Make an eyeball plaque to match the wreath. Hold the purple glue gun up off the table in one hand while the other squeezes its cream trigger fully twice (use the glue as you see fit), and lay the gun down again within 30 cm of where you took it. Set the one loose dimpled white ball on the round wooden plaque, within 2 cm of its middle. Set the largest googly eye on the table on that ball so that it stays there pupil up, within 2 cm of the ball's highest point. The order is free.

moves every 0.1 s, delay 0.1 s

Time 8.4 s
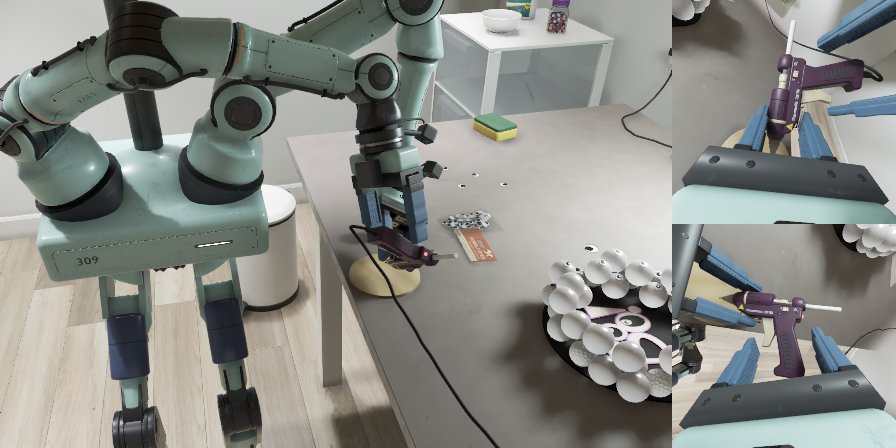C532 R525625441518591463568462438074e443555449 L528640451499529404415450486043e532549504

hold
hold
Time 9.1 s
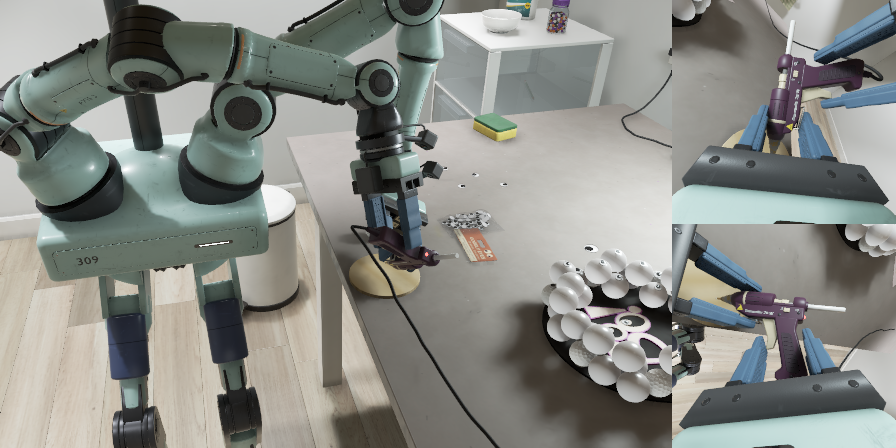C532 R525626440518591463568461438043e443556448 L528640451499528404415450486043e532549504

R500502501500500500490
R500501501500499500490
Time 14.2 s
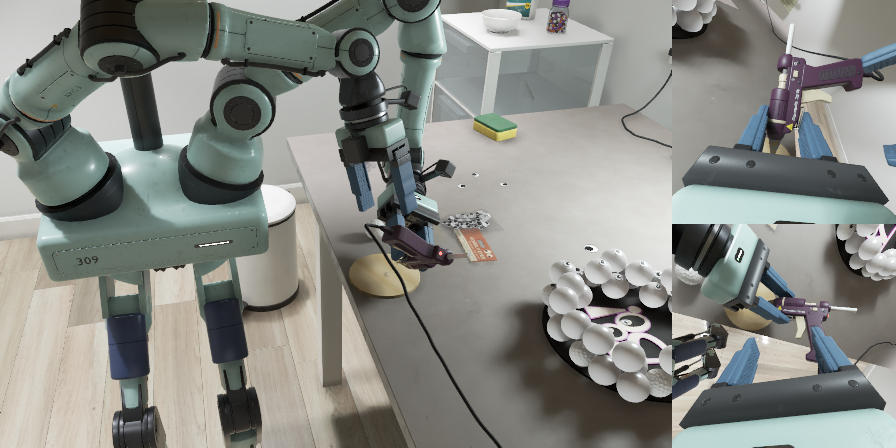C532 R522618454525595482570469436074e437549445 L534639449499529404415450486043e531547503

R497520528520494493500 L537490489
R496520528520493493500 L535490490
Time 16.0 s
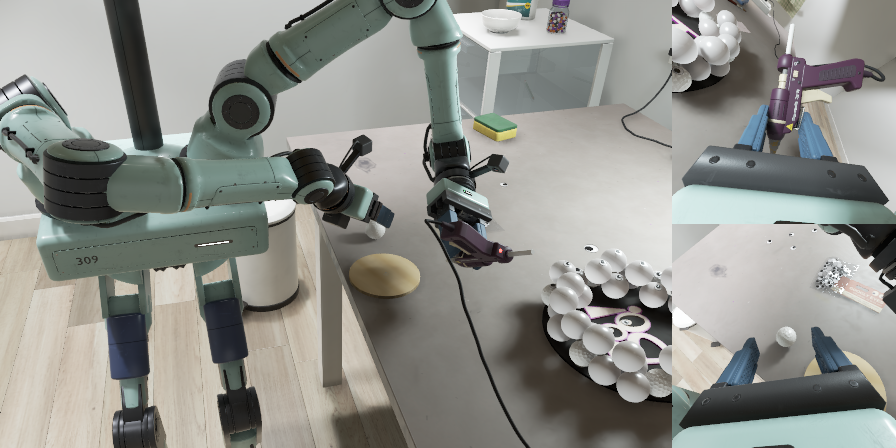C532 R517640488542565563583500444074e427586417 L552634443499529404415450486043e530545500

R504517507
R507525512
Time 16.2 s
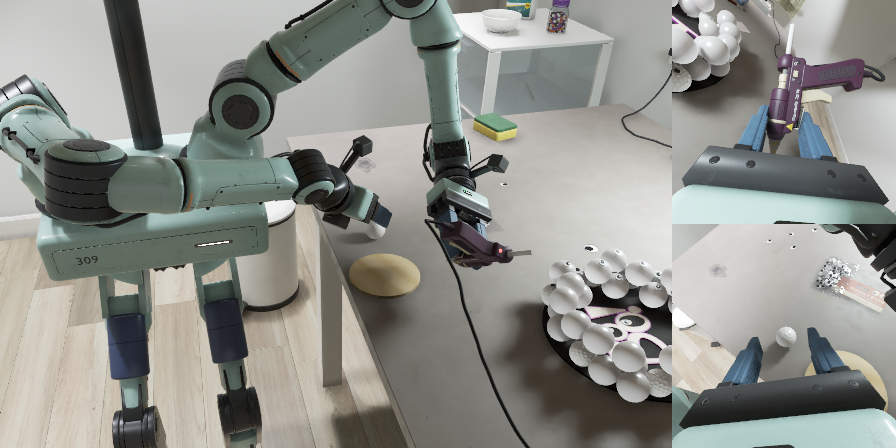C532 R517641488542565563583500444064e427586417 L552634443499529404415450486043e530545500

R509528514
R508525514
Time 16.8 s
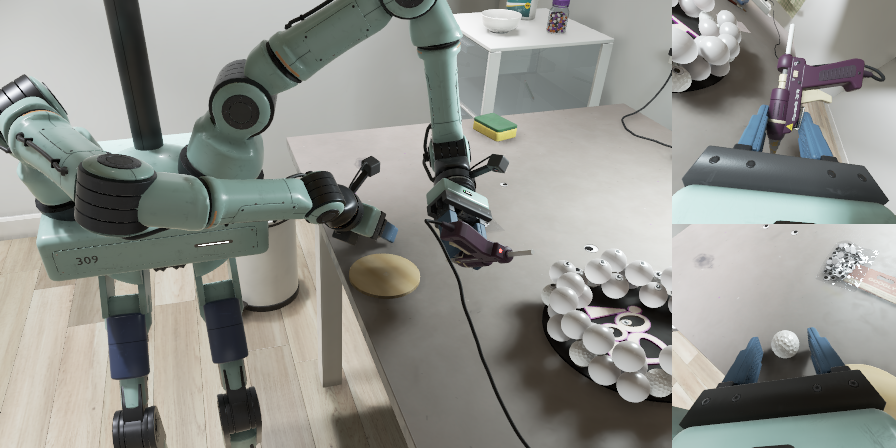C532 R521653494542565563583500444064e433593422 L552634443499529404415450486043e530545500

R500500500
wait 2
R500500500500500500467
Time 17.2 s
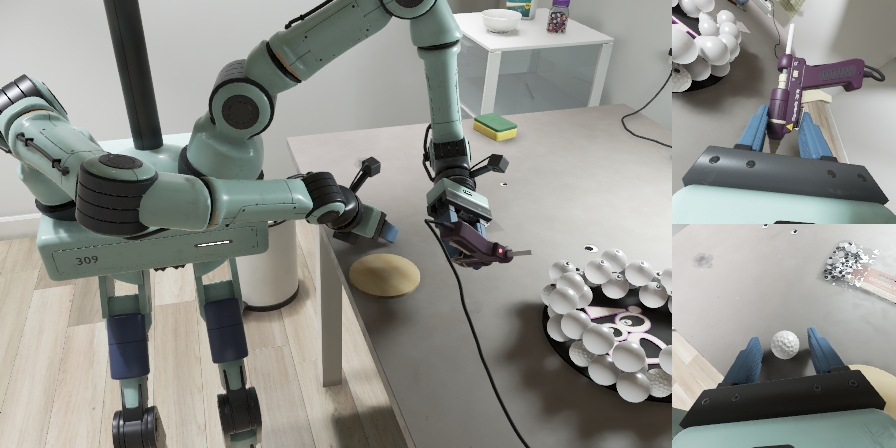C532 R521653494542565563583500444064e434593422 L552634443499529404415450486043e530545500

hold
hold
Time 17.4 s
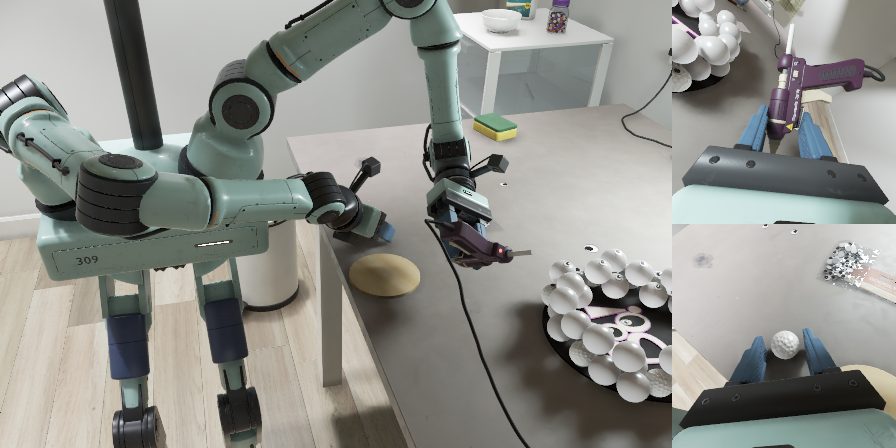C532 R521653494542565563583500444038e434593422 L552634443499529404415450486043e530545500

hold
R500494500
R500484498500501500494
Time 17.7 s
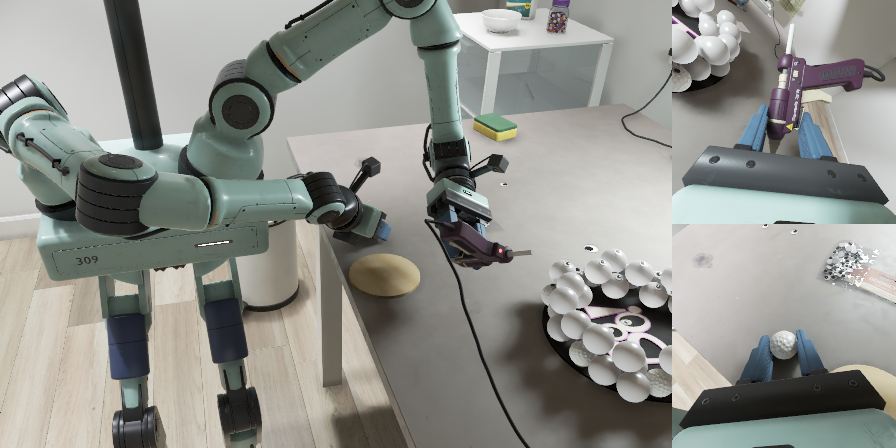C532 R521653494542565563583500444035e434593422 L552634443499529404415450486043e530545500

R501477492500505500500
R502478481500512500500
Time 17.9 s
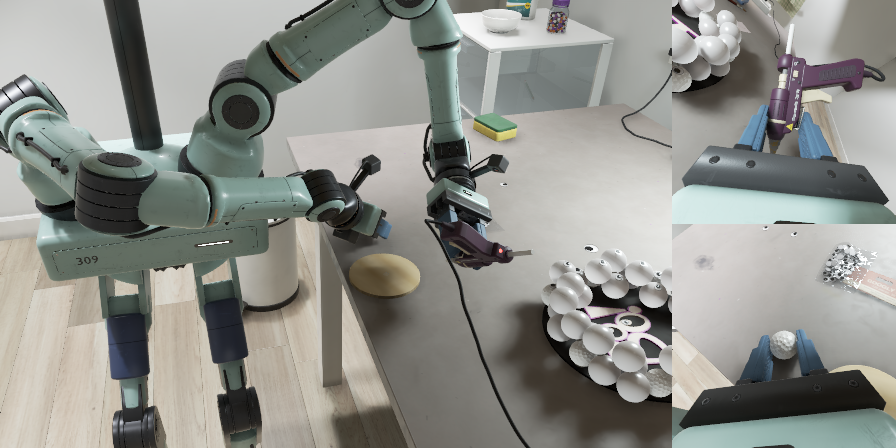C532 R521651494543565563583500444035e433592422 L552634443499529404415450486043e530545500

R504484473500517500500
R505490468500520500500e491456500
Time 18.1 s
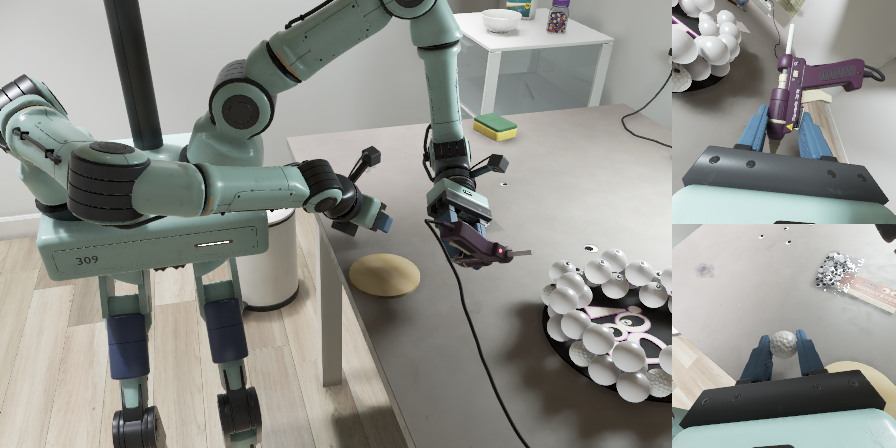C532 R522647491546565560580500439035e432587421 L552634443499529404415450486043e530545500

R505495467500520500500e494453507
R504496467500520500500e497450514
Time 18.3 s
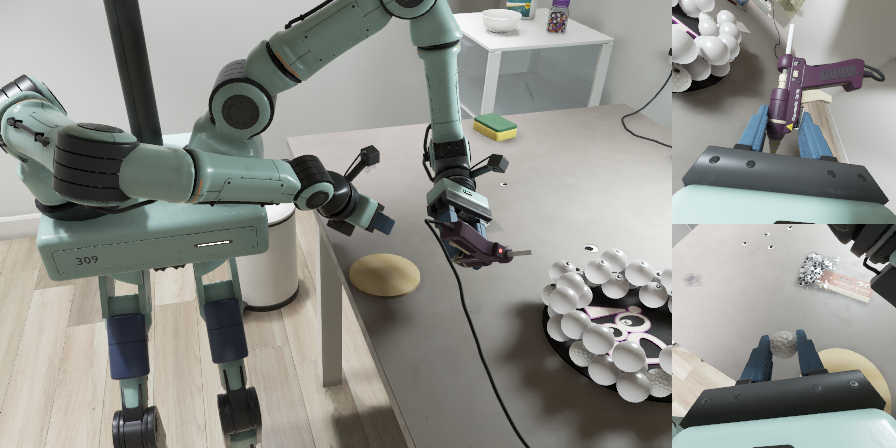C532 R523645486553565554572500430035e430580420 L552634443499529404415450486043e530545500

R504497466500520501500
R503496466500520501500
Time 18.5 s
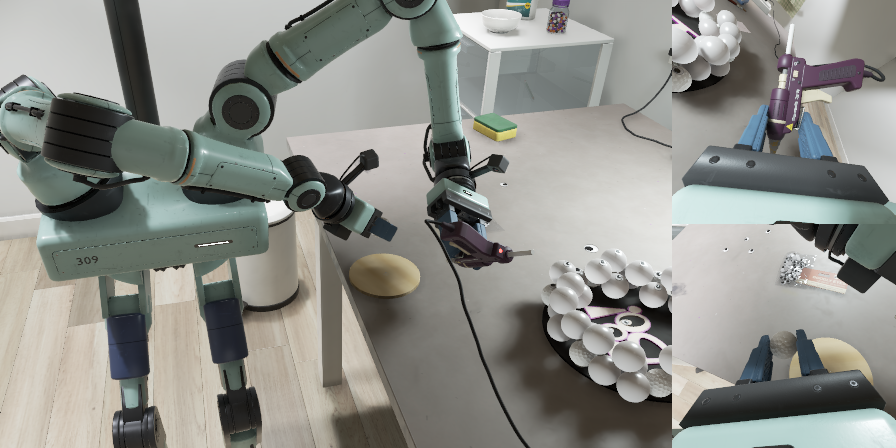C532 R523644480560565547562500422035e429571422 L552634443499529404415450486043e530546500

R504497466499520500500
R503499466499520500500
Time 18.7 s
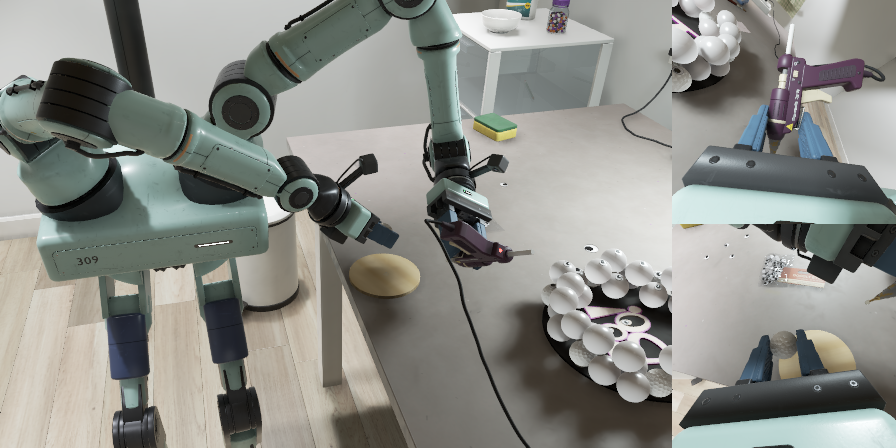C532 R524643474565565540552501414035e429562426 L552634443499529404415450486043e530546500

R504504471499517500500
R502513480500512500500
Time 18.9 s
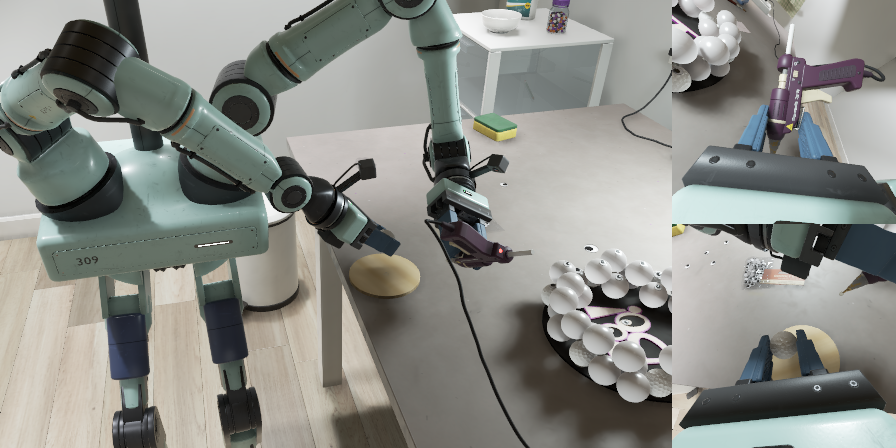C532 R525643468569565531541500409035e431554433 L552634443499529404415450486043e530546500

R501516490
R500512496
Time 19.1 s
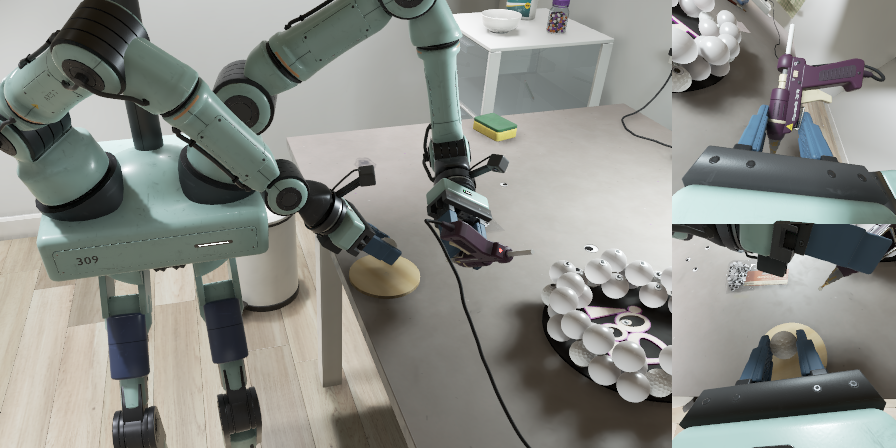C532 R525645463571565525533500405035e433551438 L552634443499529404415450486043e530546500

R500504499499501500500
hold
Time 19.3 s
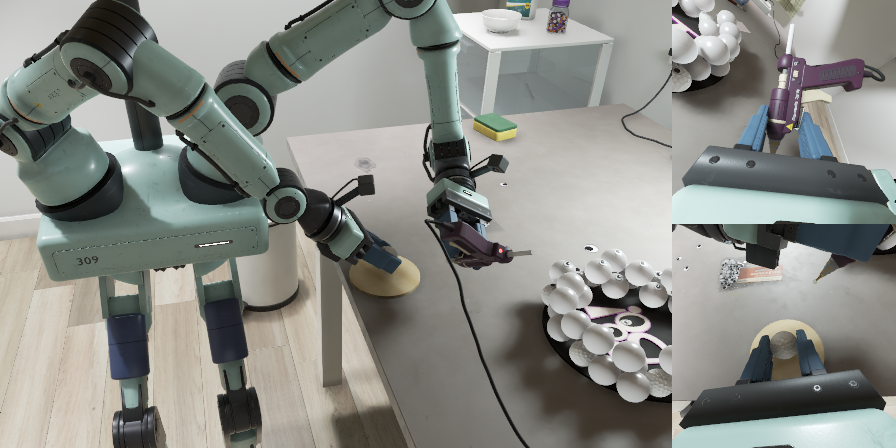C532 R525647462572565524531500405035e435552439 L552634443499529404415450486043e530546500

R500500501
hold
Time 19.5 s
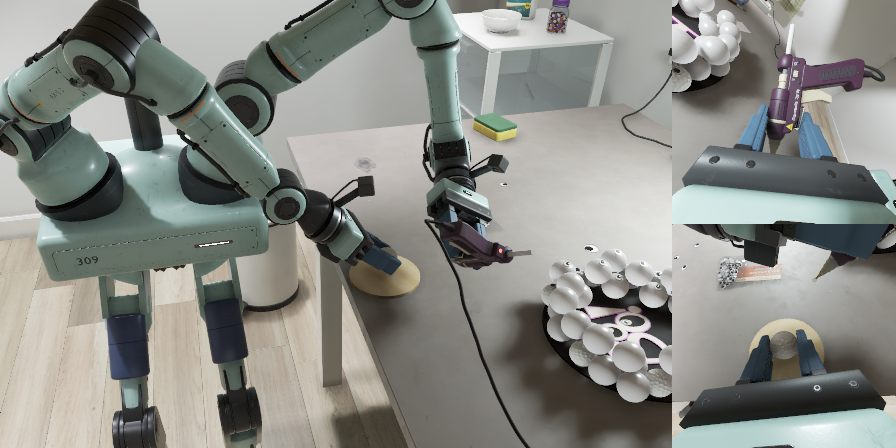C532 R525647462572565523531500405035e435552440 L552634443499529404415450486043e530546500

R500504500
R500509501
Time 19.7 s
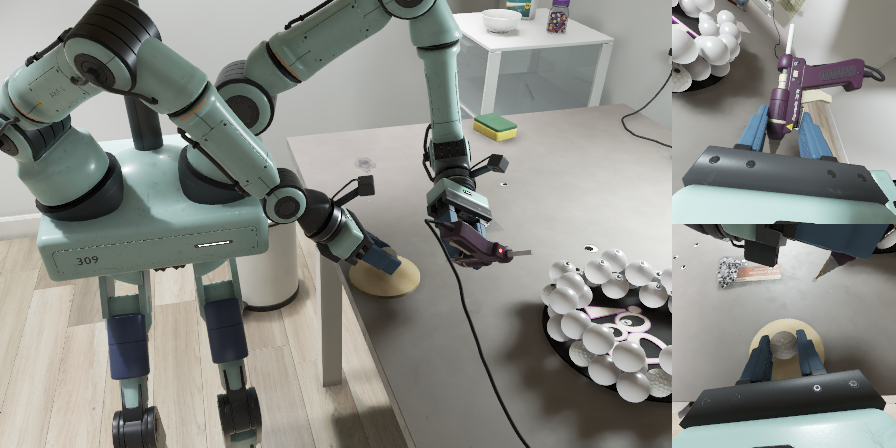C532 R525648462572566523530499405035e435552440 L552634443499529404415450486043e530546500

R500512501501500500500
R500510501
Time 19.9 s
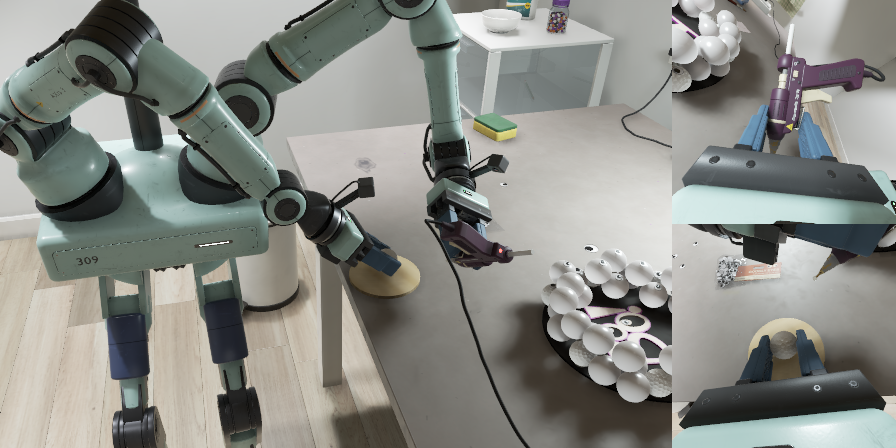C532 R525649462572566523530500405035e436553440 L552634443499529404415450486043e530546500

R500507500
hold
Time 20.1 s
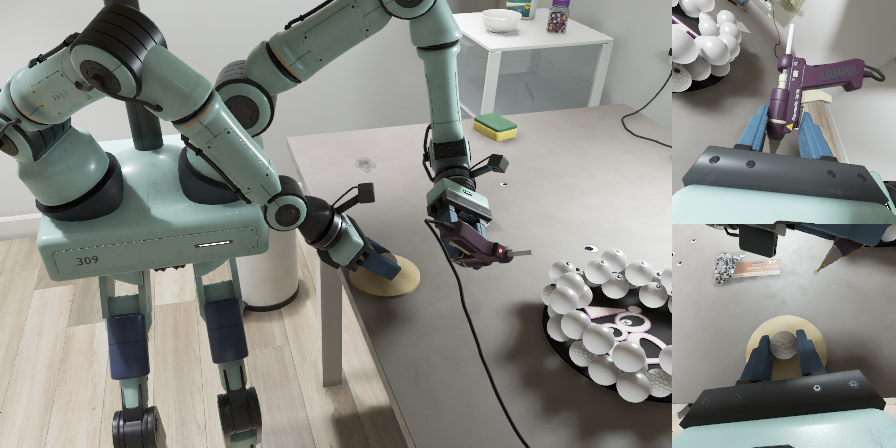C532 R525651462572565523530500405035e437554440 L552634443499529404415450486043e530546500

hold
hold
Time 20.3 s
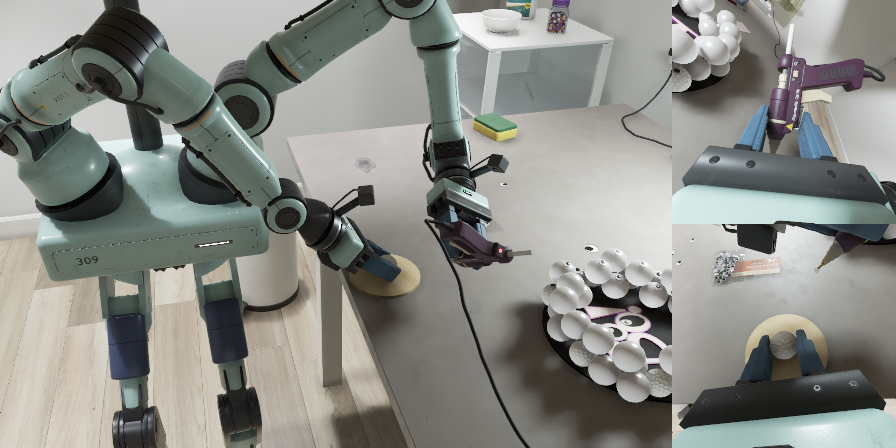C532 R525652462572565523530500405035e437555440 L552634443499529404415450486043e530546500

R499501500500500500529
hold
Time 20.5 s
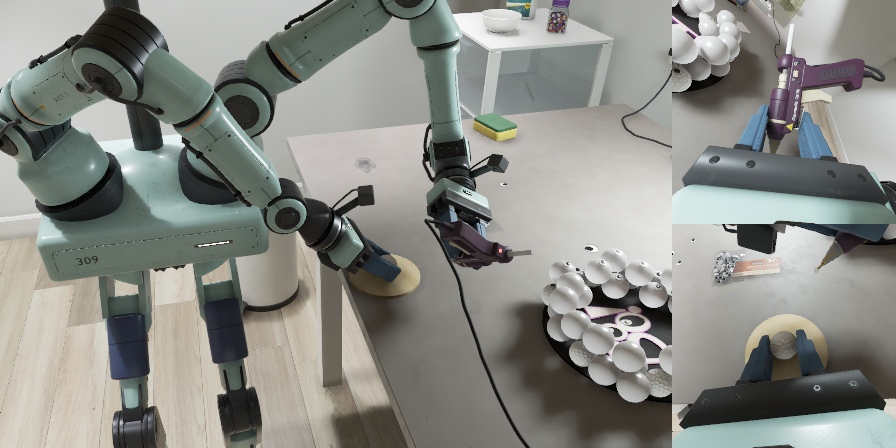C532 R525652462572565523530500405040e437555440 L552634443499529404415450486043e530546500

R500500500
hold
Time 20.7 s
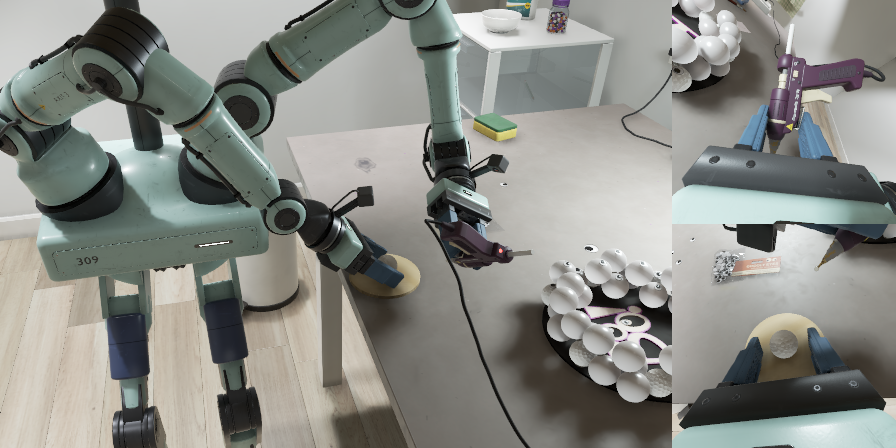C532 R525652462572565523530500405064e437555440 L552634443499529404415450486043e530546500

R499494499
R495483499
R488471495500501500500 L493499502
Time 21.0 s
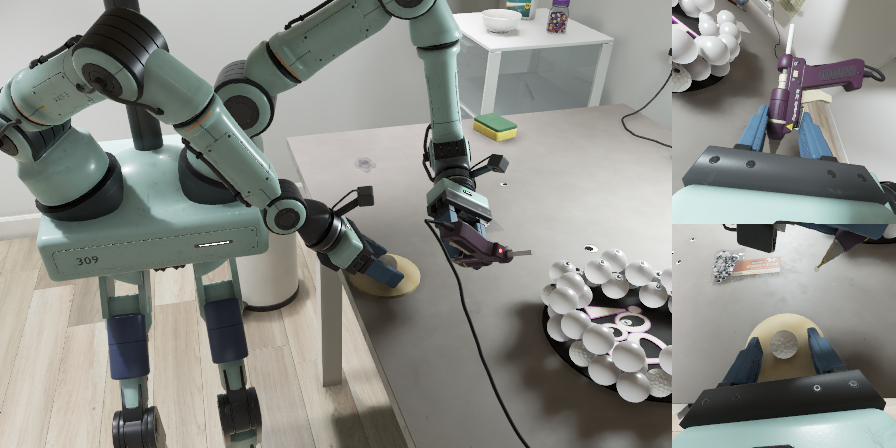C532 R525652462572565523530500405064e437554440 L552634443499529404415450486043e530546500

R478462490500502500500 L480497506
R467464483500505500500 L465496510
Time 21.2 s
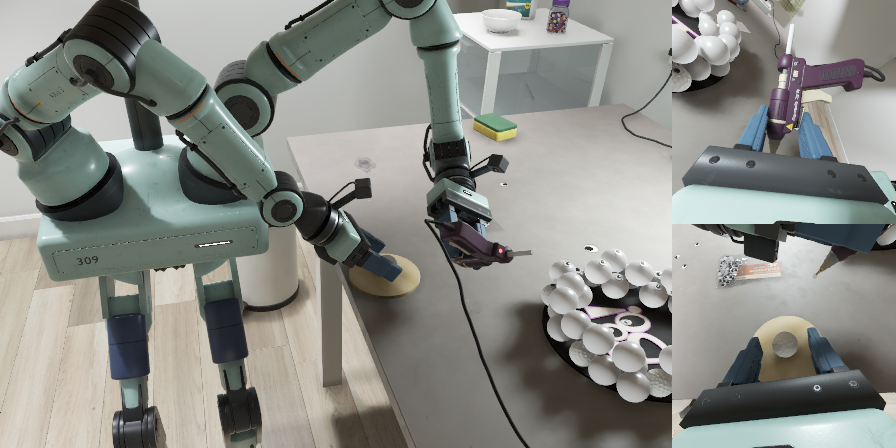C532 R524647462572565523530500405064e434551439 L552634443499529404415450486043e530545500

R458472478500508499500 L452494514500500500500
R452481474500510499500 L449497515501500500500
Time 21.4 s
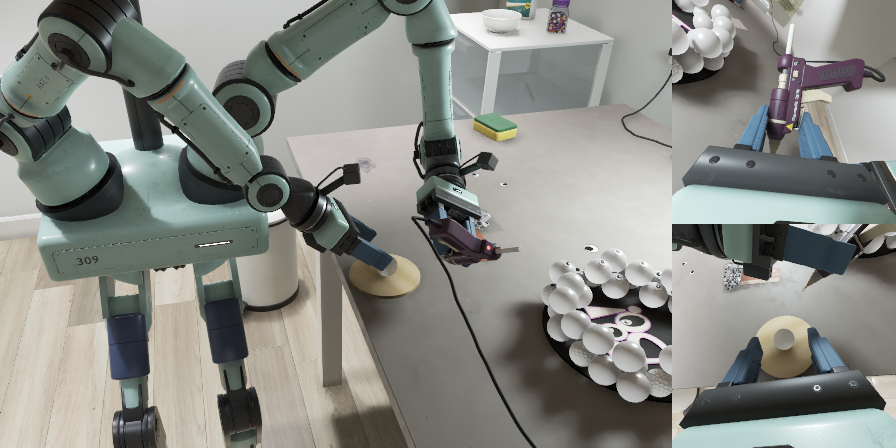C532 R518640459573565521528500404064e428544439 L546633445500529404415450485043e529544500

R450486472499511499500 L453502514
R453489473499510499500 L465508510
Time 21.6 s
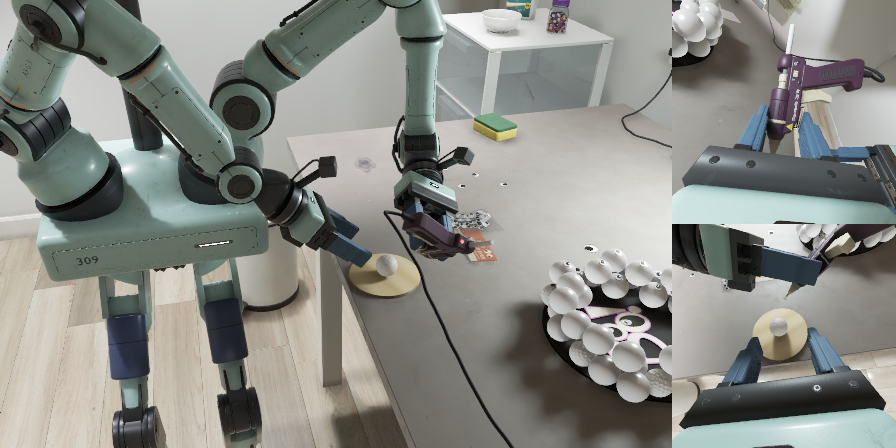C532 R510636455575564517522500402064e422537440 L537632448500529404415450485043e527541501

R460491477500509499500 L480513505
R472494483500506500500 L493512502
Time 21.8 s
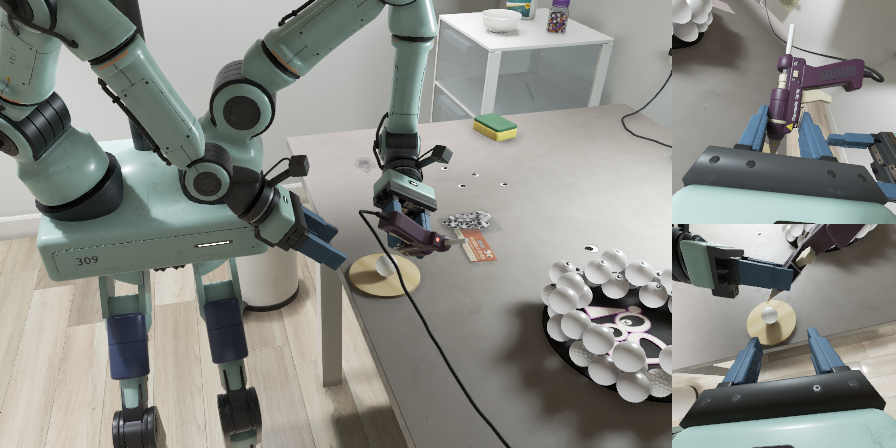C532 R501633449576564511515499401064e416533442 L530633449500530405415450484043e527541502

R485497491500503500500
L500502500
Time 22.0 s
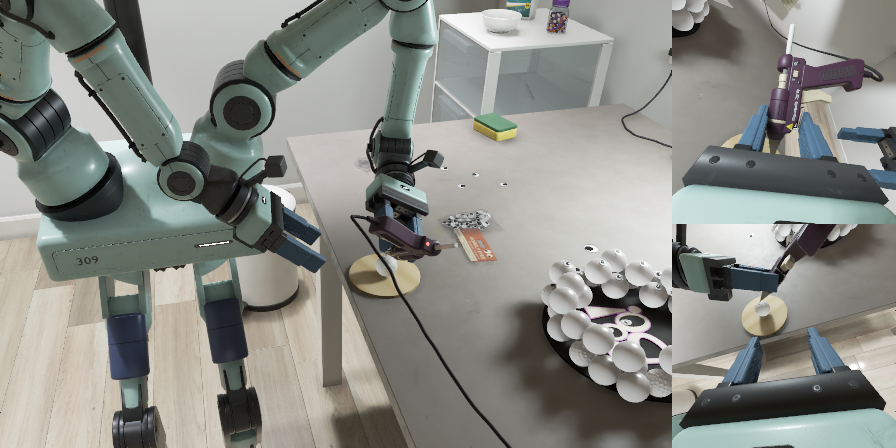C532 R495632446577564508510499401064e412530441 L528636450500530404415450485043e529544502

hold
hold
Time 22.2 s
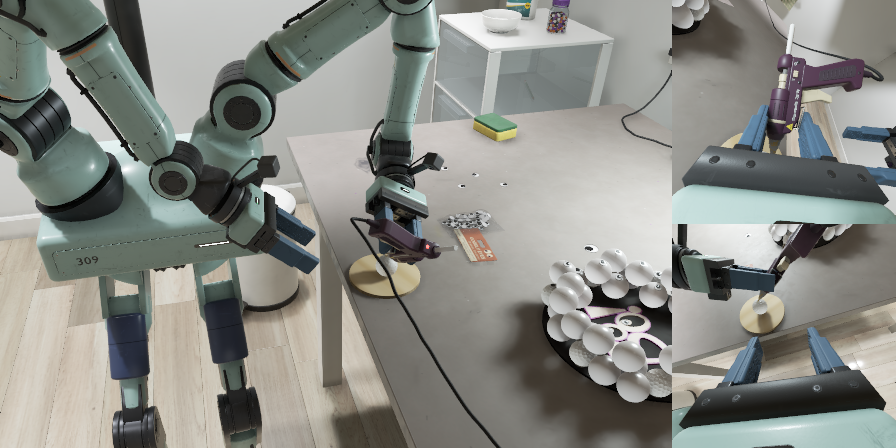C532 R493632445577563507510499400064e411530441 L528637450500530405415450485043e529544502

R500500500 L500500500
hold
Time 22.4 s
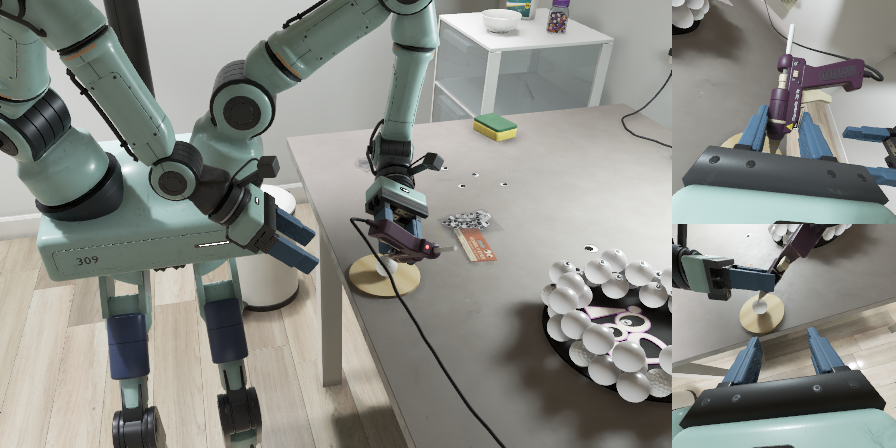C532 R493632445577564507510499400064e411530441 L528637450500530405415450485043e529544502

hold
hold
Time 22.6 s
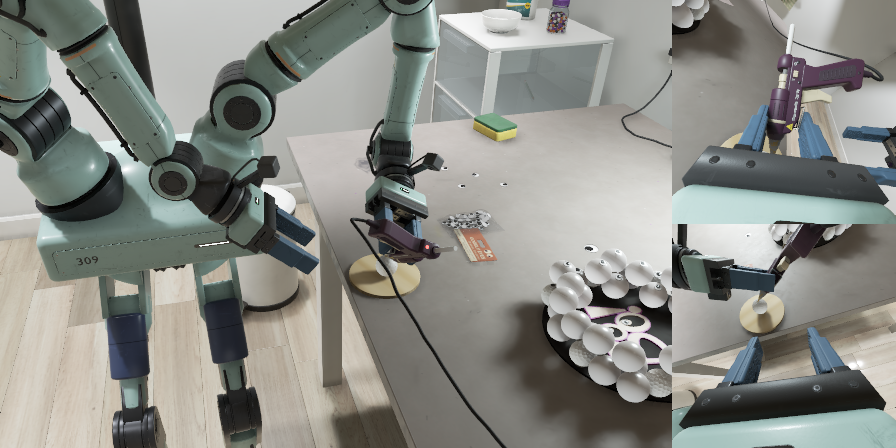C532 R493632445577564507510499400064e411530441 L528637450500530405415450485043e529544502

hold
hold
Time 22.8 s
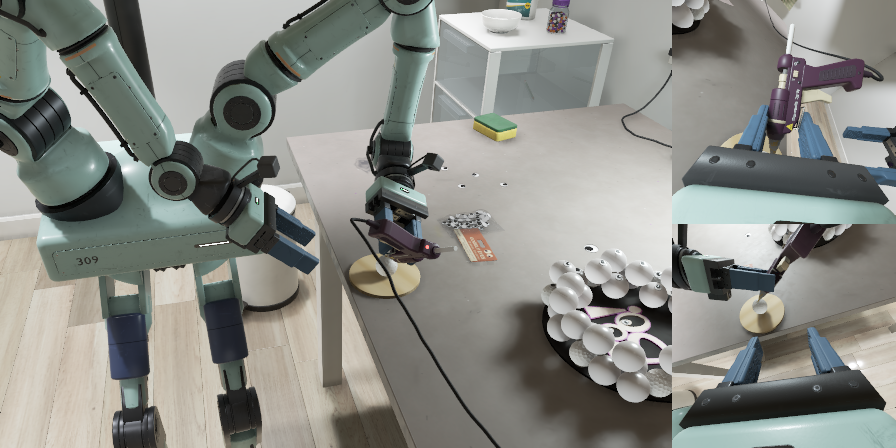C532 R493632445577564507510499400064e411530441 L528637450500530405415450485043e529544502

hold
hold
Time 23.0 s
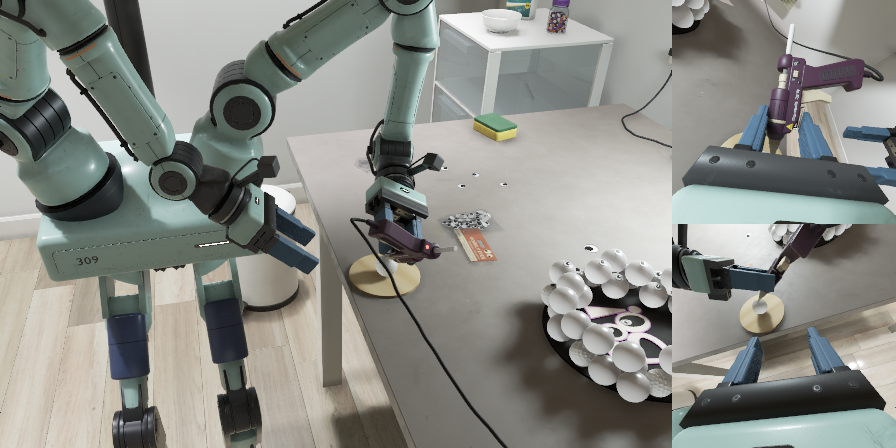C532 R493632445577564507510499400064e411530441 L528637450500530405415450485043e529544502

hold
hold
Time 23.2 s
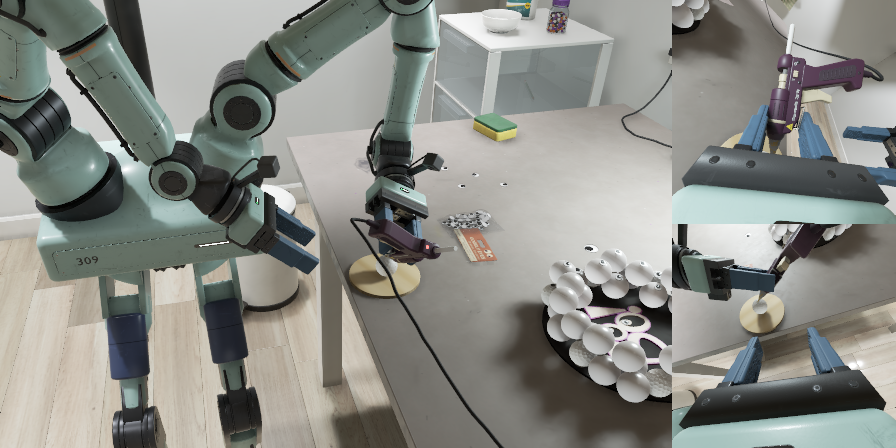C532 R493632445577564507510499400064e411530441 L528637450500530405415450485043e529544502

L502488499500501499500
L505479496502501498500
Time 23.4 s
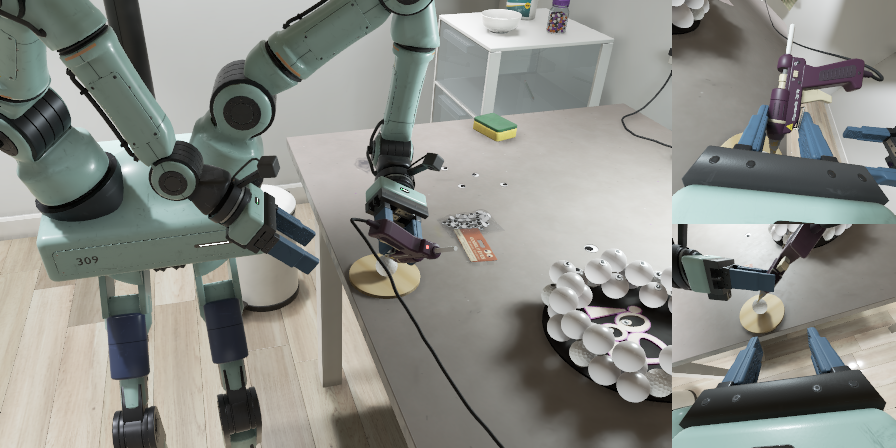C532 R493632445577564507510499400064e411530441 L528637450500530405415450485043e529544502

L514482487508503495500
L522495479513505492500
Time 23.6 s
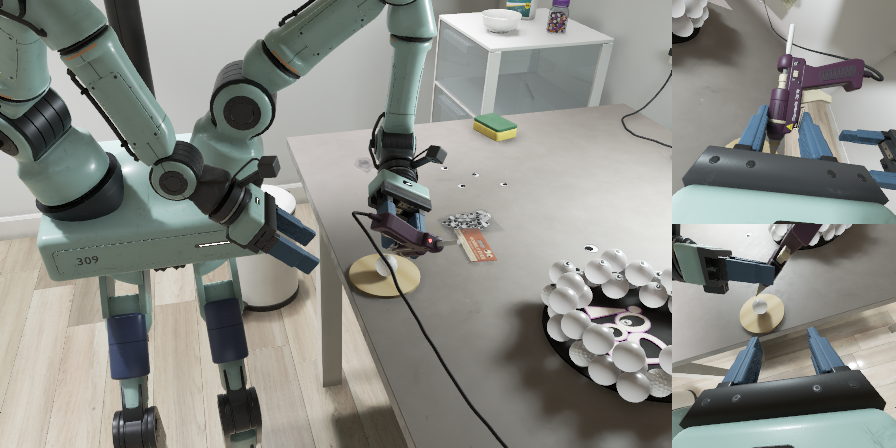C532 R493632445577564507510499400064e411530441 L529632449499532405414452484043e526541501

L529506473516507490500
L532511472517506490500
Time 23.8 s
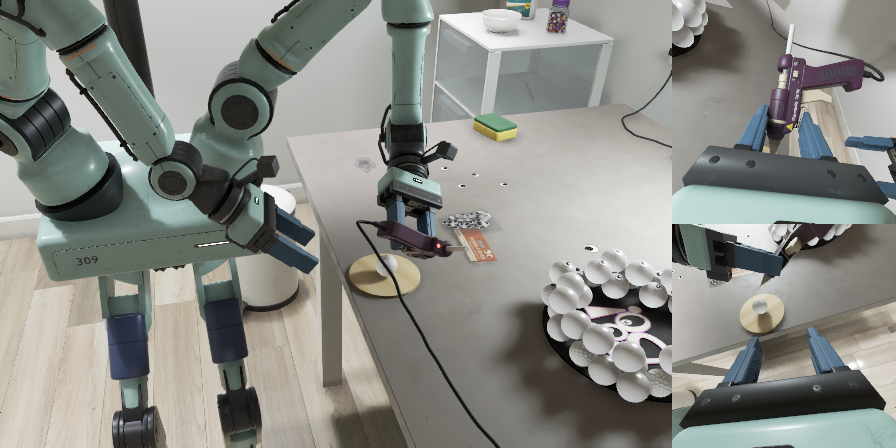C532 R493632445577564507510499400064e411530441 L533632445498540409411458484043e522536499

L532512472517506489500
L532512473517506489500
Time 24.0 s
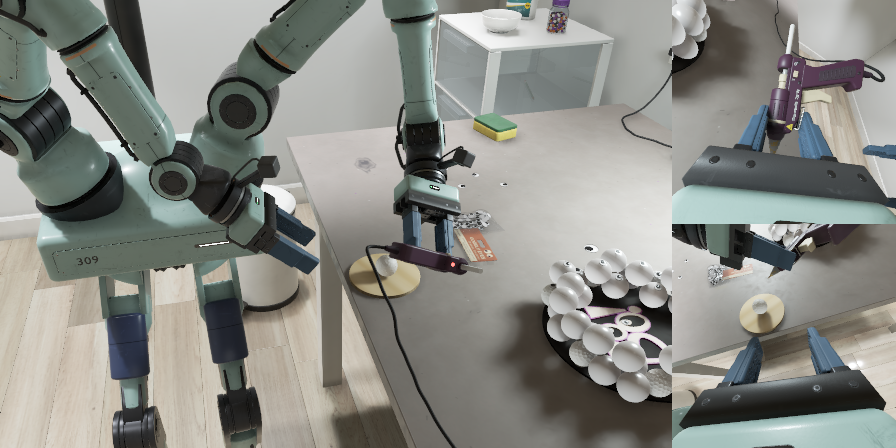C532 R493632445577564507510499400064e411530441 L539635440497550414408465483043e519534496

L532513473517506489500
L532513473518506489500
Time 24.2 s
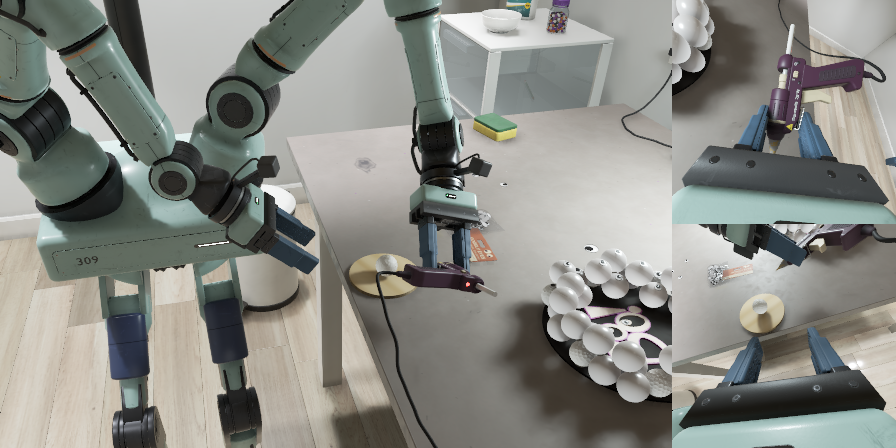C532 R493632445577564507510499400064e411530441 L545637435497560420405474484043e519533494

L532513473518506489500
L533512474517506489500
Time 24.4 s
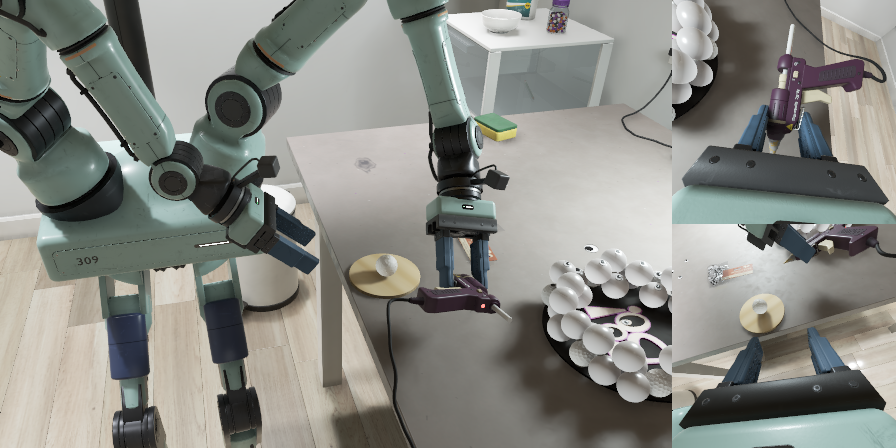C532 R493632445577564507510499400064e411530441 L550640430498569427403482485043e519534491

L533511474517506490500
L532513475517506490500
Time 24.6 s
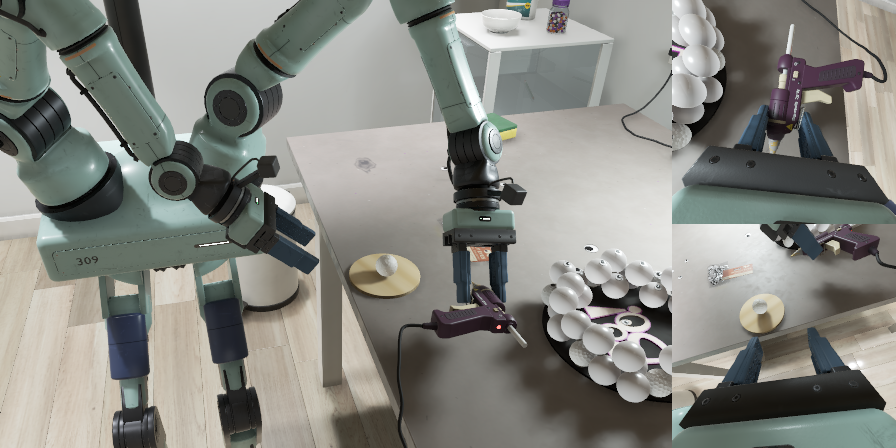C532 R493632445577564507510499400064e411530441 L556642425500576435401490488043e520535488

L527518478514505491500
L521524484510503493500
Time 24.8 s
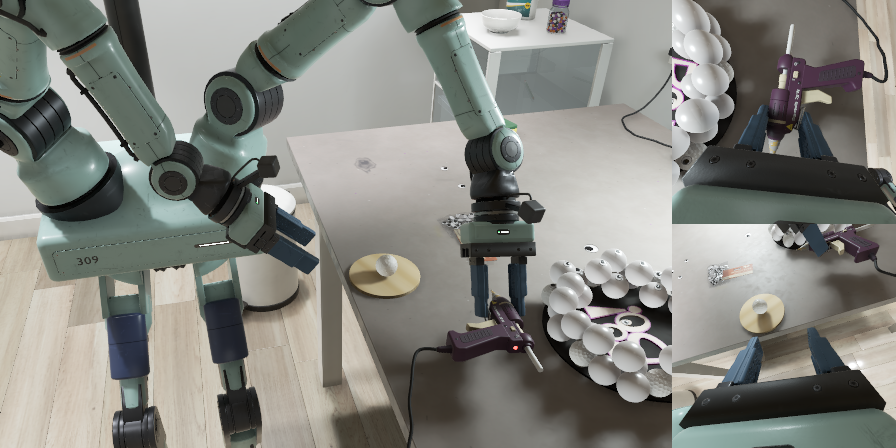C532 R493632445577564507510499400064e411530441 L562644421502583444400497491043e521538483

L512526491506501496500
L506523497
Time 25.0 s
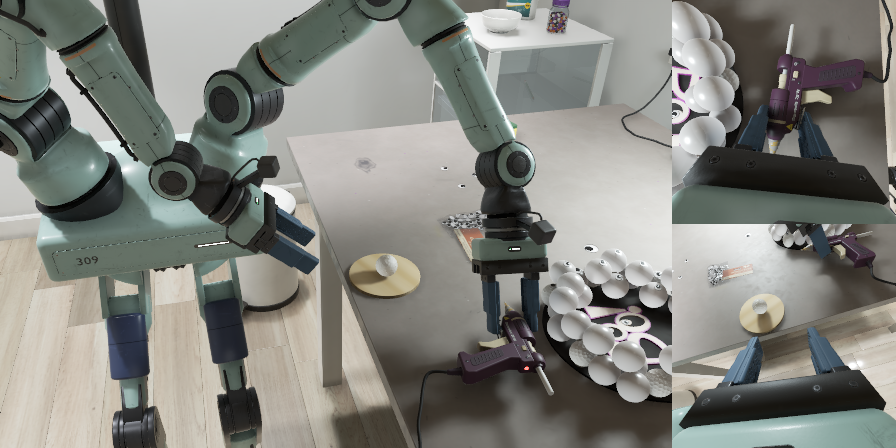C532 R493632445577564507510499400064e411530441 L566649418505586449400502493043e522542478

L501514500
hold
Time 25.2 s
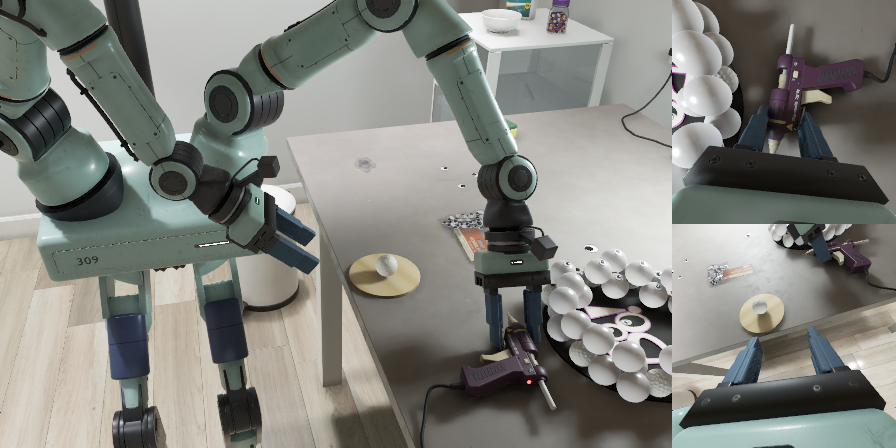C532 R493632445577564507510499400064e411530441 L566653417506587451400503493043e524545475

hold
hold
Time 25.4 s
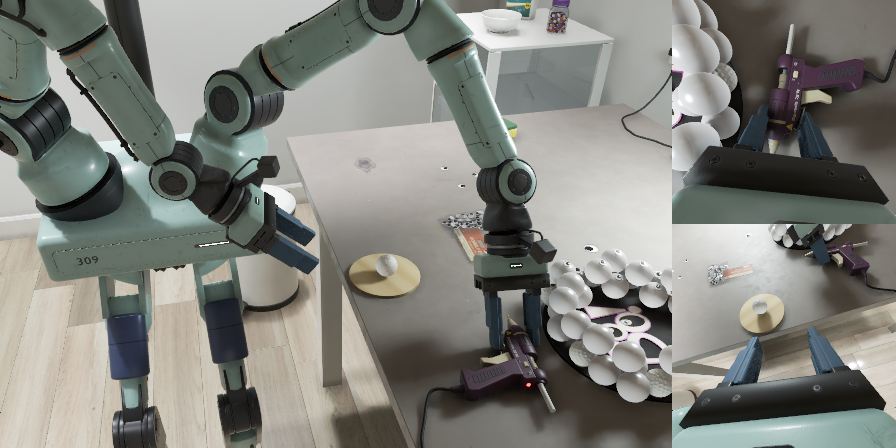C532 R493632445577564507510499400064e411530441 L566654417506587450400503493043e524546475

L500500499500500500517
hold
hold
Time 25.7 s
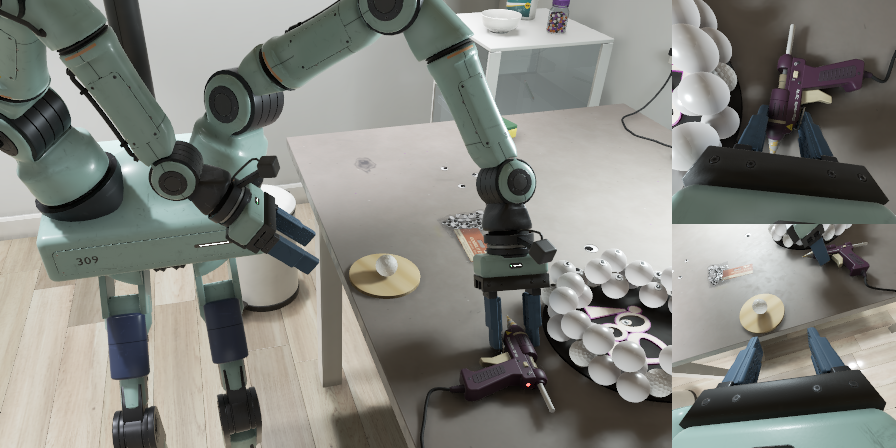C532 R493632445577564507510499400064e411530441 L566654417506587450400503493052e524546475

hold
L500498501
L499488504
